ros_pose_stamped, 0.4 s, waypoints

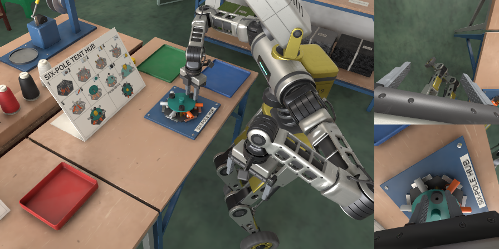R 311 -202 76, 0 0 -100, -57 82 0, 36. L 271 377 240, 0 0 -100, 60 -80 0, 110. Base. Camera 558 859 997, -15 -68 -71, -98 18 4
right_pose: {position: {x: 0.3111, y: -0.2022, z: 0.0760}, orientation: {x: 0.298, y: -0.955, z: 0.001, w: 0.003}}
right_gripper: {position: 0.0364}
left_pose: {position: {x: 0.2710, y: 0.3771, z: 0.2402}, orientation: {x: 0.948, y: 0.318, z: -0.001, w: 0.001}}
left_gripper: {position: 0.1100}
base: {forward: 0.0000, left: 0.0000, turn_left: 0.000}

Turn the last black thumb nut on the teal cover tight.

right_pose: {position: {x: 0.3108, y: -0.2021, z: 0.0750}, orientation: {x: 0.298, y: -0.955, z: 0.001, w: 0.003}}
right_gripper: {position: 0.0004}
left_pose: {position: {x: 0.2708, y: 0.3773, z: 0.2402}, orientation: {x: 0.948, y: 0.318, z: 0.000, w: 0.000}}
